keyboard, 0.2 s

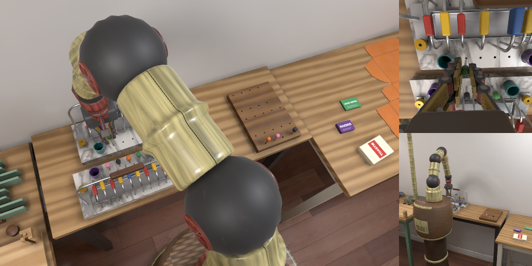R -215 923 445, 1 100 0, 91 -1 41, 13. Base. Camera 1005, 9 89 45, 99 -10 0

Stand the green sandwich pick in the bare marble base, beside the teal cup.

> f1 x13
